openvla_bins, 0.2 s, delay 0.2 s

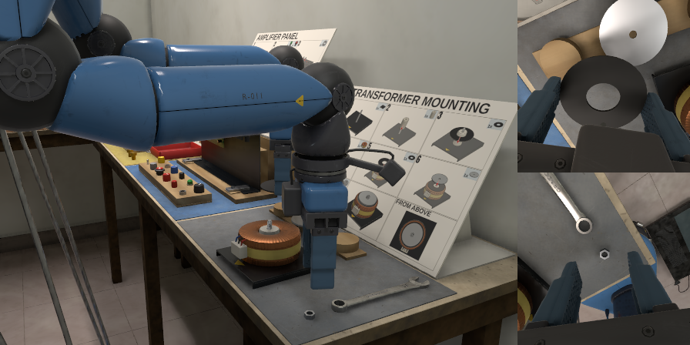R 77 124 611, 1 97 26, 6 26 -96, 50. L 49 18 930, 1 97 26, -8 26 -96, 88. Base. Camera 350, -1 -97 -26

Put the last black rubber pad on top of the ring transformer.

128 128 128 128 128 128 136 121 137 93 128 128 128 236 128 128 128
